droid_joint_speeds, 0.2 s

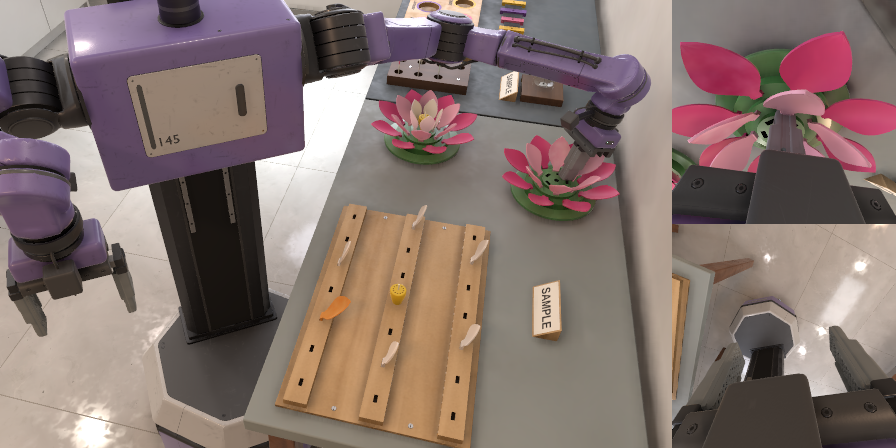R joints 152 48 41 119 -28 -92 77, 420 -214 233, 0 0 -100, 0 -100 0, 94. L joints 125 120 63 79 -53 -124 93, 227 686 43, -1 -23 -97, 100 -7 1, 0. Torso joints 697. Base. Camera 958 -93 840, -66 25 -70, 35 94 1

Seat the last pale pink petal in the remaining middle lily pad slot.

[0.02, 0.05, -0.02, 0.02, -0.01, -0.01, -0.01, 0.00, -0.12, 0.01, 0.18, 0.10, 0.11, -0.12, 0.13, 1.00, 0.000, 0.000, 0.000, 0.00]
